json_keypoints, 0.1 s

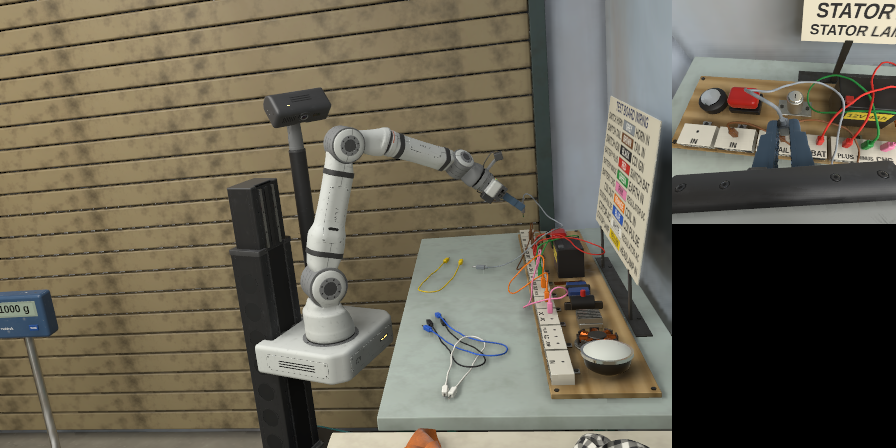R 501 442 999, 67 36 -65, 50 -87 3, 11. Base. Camera 1146 -1566 1534, -53 81 -25, 85 51 -12
{"arm": {"points": [421.0, 398.6, 1077.0, 493.4, 455.0, 998.2, 508.7, 428.2, 999.1]}, "base": [0.0, 0.0, 0.000]}

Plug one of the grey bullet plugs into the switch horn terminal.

{"arm": {"points": [438.0, 433.3, 1030.1, 512.4, 487.6, 952.6, 522.4, 470.2, 952.5]}, "base": [0.2, 0.0, 0.000]}
